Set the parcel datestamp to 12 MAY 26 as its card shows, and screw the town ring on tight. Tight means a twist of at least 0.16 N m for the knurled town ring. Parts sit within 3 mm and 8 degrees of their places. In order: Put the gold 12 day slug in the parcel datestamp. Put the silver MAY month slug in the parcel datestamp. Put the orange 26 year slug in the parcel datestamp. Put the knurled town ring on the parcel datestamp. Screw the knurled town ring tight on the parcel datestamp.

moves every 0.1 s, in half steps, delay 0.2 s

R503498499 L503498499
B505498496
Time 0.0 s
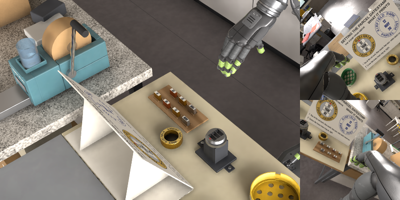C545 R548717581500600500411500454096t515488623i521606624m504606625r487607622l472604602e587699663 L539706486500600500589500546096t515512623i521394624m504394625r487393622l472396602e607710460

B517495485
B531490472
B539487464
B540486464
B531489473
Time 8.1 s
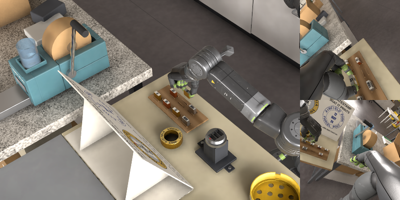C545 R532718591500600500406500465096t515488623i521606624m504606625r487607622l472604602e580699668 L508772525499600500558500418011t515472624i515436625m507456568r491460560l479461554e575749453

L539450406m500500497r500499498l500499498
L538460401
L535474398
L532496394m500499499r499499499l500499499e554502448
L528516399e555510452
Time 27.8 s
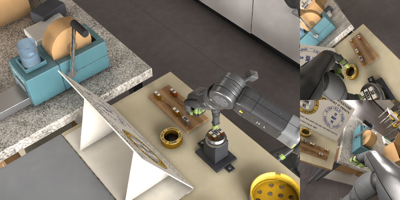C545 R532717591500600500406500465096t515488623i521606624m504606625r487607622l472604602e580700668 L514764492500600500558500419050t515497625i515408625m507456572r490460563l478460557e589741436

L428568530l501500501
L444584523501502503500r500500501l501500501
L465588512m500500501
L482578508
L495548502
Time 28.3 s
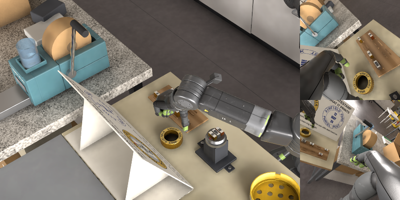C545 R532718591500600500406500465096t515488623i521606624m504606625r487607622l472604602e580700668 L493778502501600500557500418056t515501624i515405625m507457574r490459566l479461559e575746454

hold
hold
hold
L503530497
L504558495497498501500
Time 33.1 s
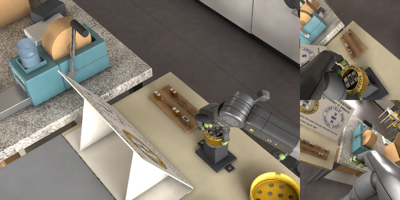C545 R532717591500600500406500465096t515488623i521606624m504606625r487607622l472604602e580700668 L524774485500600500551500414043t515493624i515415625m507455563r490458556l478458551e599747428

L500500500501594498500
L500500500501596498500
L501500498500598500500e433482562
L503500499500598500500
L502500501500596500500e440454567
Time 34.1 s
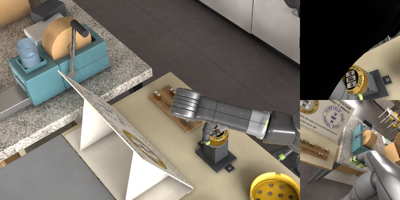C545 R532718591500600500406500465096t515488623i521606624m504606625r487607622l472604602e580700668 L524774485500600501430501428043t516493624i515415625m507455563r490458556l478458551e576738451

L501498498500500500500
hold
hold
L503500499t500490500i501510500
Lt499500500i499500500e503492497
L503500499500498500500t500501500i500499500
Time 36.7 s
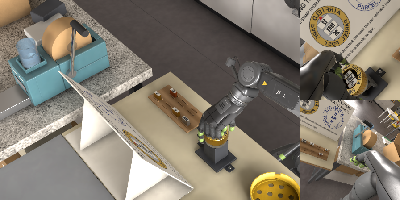C545 R532718591500600500406500465096t515488623i521606624m504606625r487607622l472604602e580700668 L524774485500600500589500545056t515501624i515405625m507456574r490460566l479461559e596718434

L504500500499378497500e440440606
L504498500501378498500e450450601
L503496499500378500500e453474593
L503498499500378500500e459490583
L503496499498396499500e469494569
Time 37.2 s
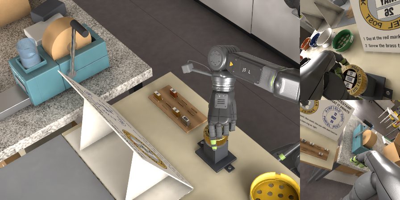C545 R532718591500600500406500465096t515488623i521606624m504606625r487607622l472604602e580700668 L524775485500600500508500600056t515501624i515405625m507456574r490460566l479461560e580709456

L502496501500440500500
L502498501500478500500
hold
L503498499
Lt500498500i500501500
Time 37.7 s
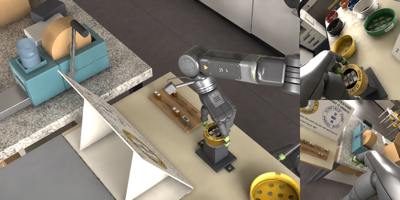C545 R532718591500600500406500465096t515488623i521606624m504606625r487607622l472604602e580699668 L524774485500600499442500581056t515501624i515405625m507456574r490460566l479461560e574708469

Lt500492500i500507500
Lt500487500i500512500
Lt500488500i500512500
L503498497500504500500t500499500i500501500
L503496497500538500500t501495500i501506500m500500499r500500499l500500499
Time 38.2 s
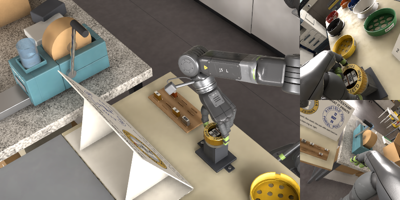C545 R532718591500600500406500465096t515488623i521606624m504606625r487607622l472604602e580699668 L524774485500600499442501582044t515493624i515412625m507456574r490460566l479461560e574708469

L503496499502582501500t501487500i501513500m500500497r500500497l501500497
L503498499502612501500t500482499i501518499e541462456
L503498499500620500500m500500497r500500497l501499497
L503498497500620500500t500480498i502520499m500500497r500500497l501500497
L503498499500620500500m500500497e562488423
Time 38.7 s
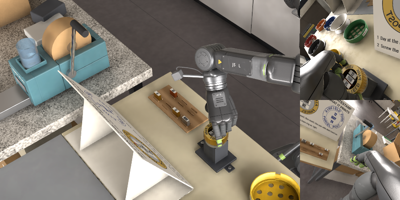C545 R532717591500600500406500465096t515488623i521606624m504606625r487607622l472604602e580699668 L524774485500600500495500600042t516492624i514414625m507456572r490460563l479461557e579704463

L503498499500620500500m500500497r500500497l500500498
L503498499500620500500m500500497l500500498e574508415
L501498498502622501500m500500497r500499497
L501498496502620501500m500500497l500499498
L501498496502610501500e562540434
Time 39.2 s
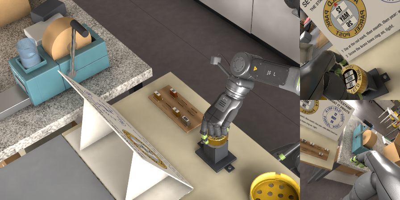C545 R532717591500600500406500465096t515488623i521606624m504606625r487607622l472604602e580700668 L524774485500600499583500556042t516492624i515414625m507456567r490460559l479461553e594701445

L501500498502596501500t500480498m500499497r499499498
L501500498502586501500
L501498498503582499500r500499499l500499499
L499498497501582498500
L499500497500582500500r500498499
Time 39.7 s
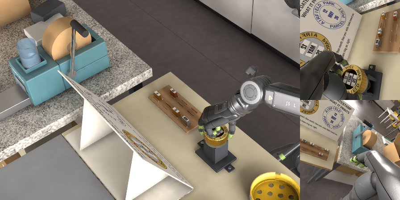C545 R532717591500600500406500465096t515488623i521606624m504606625r487607622l472604602e580700668 L524774485500600500594500467042t515491624i515413625m507455563r490458557l479459551e608712428

L501500498500586500500
L501500498500590500500
L500500500501598498500
L500500500501610498500
L500500500500618500500e412532556
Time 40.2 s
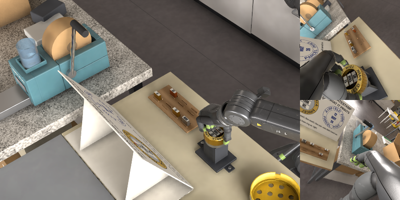C545 R532717591500600500406500465096t515488623i521606624m504606625r487607622l472604602e580700668 L524774484500600500547500412042t515492624i515414626m507455563r490457556l478459551e602727428

L500500500500622500500
L502500501498622499500e407506586
L502500501498622499500
L502498501498602499500
L502498501497558497500
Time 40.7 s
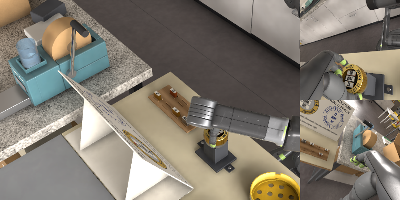C545 R532717591500600500406500465096t515488623i521606624m504606625r487607622l472604602e580699668 L524774484499600501450501413042t516492624i515414626m507455563r490457556l478459551e581732445

L502498501496522499500
hold
hold
Lt499484499i501516499
L502498501498498499500t499494500i500506500
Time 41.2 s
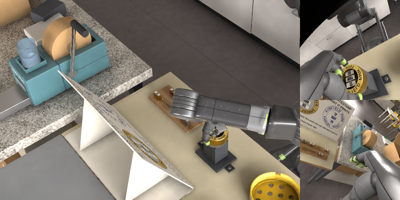C545 R532718591500600500406500465096t515488623i521606624m504606625r487607622l472604602e580699668 L524774485500600501429500429042t516492624i516414626m507455563r490457556l478459551e577732451

Lt500501500i500499500
L503498499500490500500t500501500i500499500
L503500499500454500500t500501500i500498500e528498461
L503500497500412500500t500501500i500498500
L506498496500386500500t500505500i500495500m500500501r500501501l500500501e582490409
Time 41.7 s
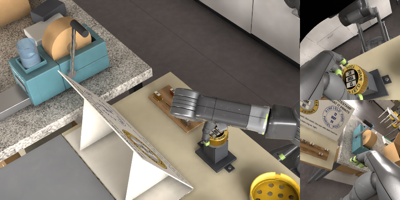C545 R532718591500600500406500465096t515488623i521606624m504606625r487607622l472604602e580700668 L523775485500600500438500421046t516495624i516412626m507455563r490457556l478459551e578732449

L506496496499378502500t500508500i500494500m500501505r500502504l500501503
L505496498499376502500t500506500m500502507r500501503
L502498501501378503500m500502508r500502506l501502506e588476438
L502496501503388503500m500500506r500501504l500500504e574456458
Re502500501 L502496501501398503500t499499500i499500500m500500504r500500504l500500502e560436478
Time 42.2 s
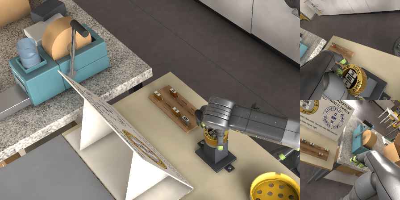C545 R532717591500600500406500465096t515488623i521606624m504606625r487607622l472604602e581699668 L524775484501600499523499403056t516502624i516406626m507457568r490458559l478460554e594730433

L503496499501406503500r500500502l500500502
L502498501501414503500m500500502r500500502
L502498501501418503500r500500502e512434518
L502498501500418500500r500500502l501500501e500444522
L503496499500416500500l501500501e485478518
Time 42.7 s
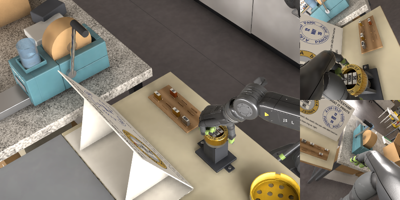C545 R532717591500600500406500465096t515488623i521606624m504606625r487607622l472604602e581700668 L524775485500600500590500456055t515501625i515405626m507457574r490459565l478461558e608713428

L500498500500412500500e469508514
L498498499501404503500
L498498499499392502500
L500496500500382500500e428468571
L500496500500378500500
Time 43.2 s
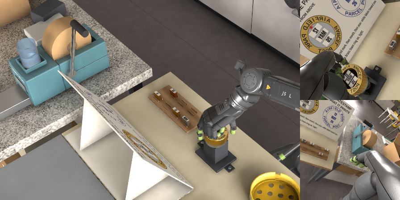C545 R532718591500600500406500465096t515488623i521606624m504606625r487607622l472604602e581699668 L524775485500600500595500532055t515501625i515405626m507457575r490459566l479461559e600709435

L502498501498378499500e422478592
L502500501498378499500e426482598
L503500499499376497500
L503498499501378498500
L503500499501378498500e447524570
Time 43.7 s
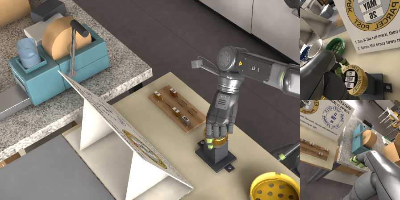C545 R532717591500600500406500465096t515488623i521606624m504606625r487607622l472604602e581699668 L524774485499600500520500598055t515501625i515405626m507457575r490459566l479461559e583705456

L503500499501380498500e459514568
L502498501500408500500
L504496501500454500500
L504498500
hold
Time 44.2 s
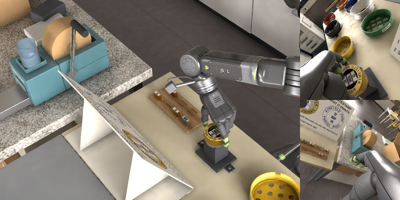C545 R532718591500600500406500465096t515488623i521606624m504606625r487607622l472604602e581699668 L523774485500600500442500581055t515501625i515405626m507457575r490459566l479461559e574709468

L503498499500500500500
hold
hold
hold
hold
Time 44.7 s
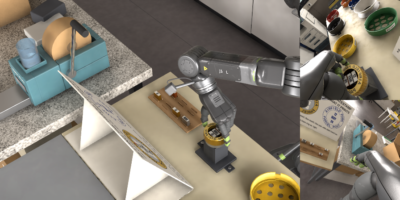C545 R532718591500600500406500465096t515488623i521606624m504606625r487607622l472604602e581699668 L524774485500600500441500581055t515501625i515405626m507457575r490459566l479461559e574709468

Lt500495500i500505500
L503498499500502500500t500489500i500511500
Lt500489500i500511500
L501498498500510500500t500489500i500510500
L501498498500546500500t500498500i501503500m500500499e515480489
L501498498500588500500t500491500i501510500m500500497r500500497l500500498
L503498497500614500500t501484499i502518499
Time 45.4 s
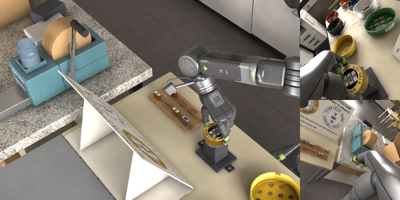C545 R532718591500600500406500465096t515488623i521606624m504606625r487607622l472604602e581699668 L524775485501600500443501582044t515493625i514413625m507457575r490459566l479461559e574709468

L503498499502620501500t502483499m500500497r500500497l501500497e551466440
L501498498502620501500t502480498i502520498m500500497r500500497
L501498498500622500500m500500497r500500497l501500498
L501498498500622500500m500500497r500500497l500500498e569502415
L503498499500620500500i502519499m500500497r500500497l500500498
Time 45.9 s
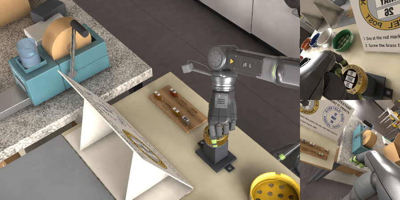C545 R532717591500600500406500465096t515488623i521606624m504606625r487607622l472604602e581699668 L524775485500600500538500592042t515493624i514414625m507457570r490459562l479461556e587702452

L502498501502620501500e578524414
L502498501502618501500m500500497r500499497l500499498
L503498499502608501500
L503498499500596500500e543538455
L500498500500588500500m500499498r499499499l500499499
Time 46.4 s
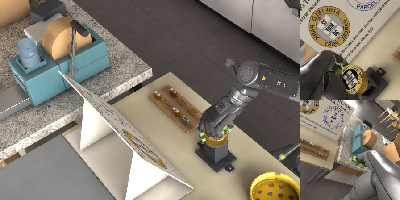C545 R532718591500600500406500465096t515488623i521606624m504606625r487607622l472604602e581700668 L524775485500600500597500525042t515493624i514414625m507456566r490459559l479460553e601706436

L500498500500584500500
L502498501503582499500
L502498501501584498500m500499499r500499499l500499499
L502498501500588500500
L502498501500592500500
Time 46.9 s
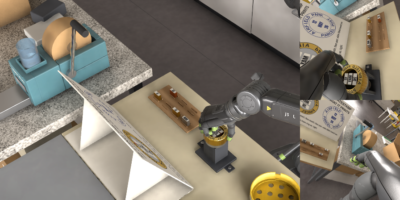C545 R532717591500600500406500465096t515488623i521606624m504606625r487607622l472604602e581700668 L524775485500600500584500446043t515492624i514414625m507455563r490458557l478459552e607719427

L502500501500600500500
L502500501500612500500e428536541
L502498501500618500500
L502498501500622500500
L502500501498622499500e406510588
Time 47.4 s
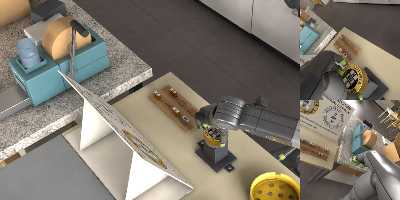C545 R532717591500600500406500465096t515488623i521606624m504606625r487607622l472604602e581699668 L524775485500600500515500401043t515492624i515414625m507455563r490457556l478458551e593730433

L503498499498622499500
L503498499498594499500
L503498499498550499500
Lt499480498
hold
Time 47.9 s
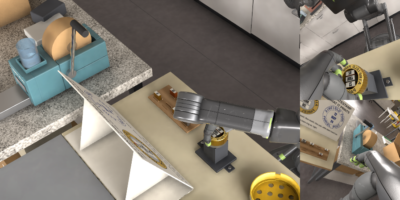C545 R532718591500600500406500465096t515488623i521606624m504606625r487607622l472604602e581699668 L524775485500600502431501427043t516493624i515414626m507455563r490457556l478458551e577732451

hold
hold
Lt501481499i502518499
Lt500491500i500509500
Lt500501500i499500500
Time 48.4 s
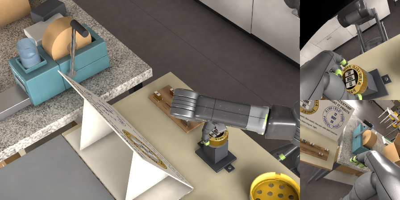C545 R532718591500600500406500465096t515488623i521606624m504606625r487607622l472604602e581700668 L524775485500600501429501429043t515492624i515414626m507455563r490457556l478458551e576732451

L503498499500498500500i500499500
L503498499500490500500t500501500i500498500
L503498499499452502500t500502500i500498500e526496461
L503500499499412502500t500503500i500497500
L504498495499386502500t500507500i500494500m500501505r500502503l500500502e579492411
L503498497502380501500m500501506r500502506l501502505
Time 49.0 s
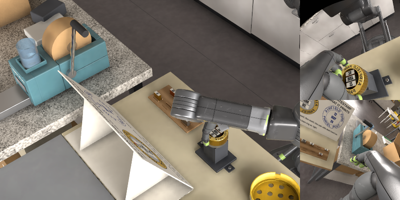C545 R532718591500600500406500465096t515488623i521606624m504606625r487607622l472604602e581699668 L523775485500600500445500417048t514495624i515411626m507455563r490457556l478458551e582732445

L503496497502380501500t501504500m500500506r500502506l501503505e591478426
L502498501502380501500m500500506r500500503l501502505
L504496501501388503500m500501505r500500502l500500503e577458455
L504496501501398503500m500501504r500500502l500500502e559442474
L503496499501408503500r500501503l500500502
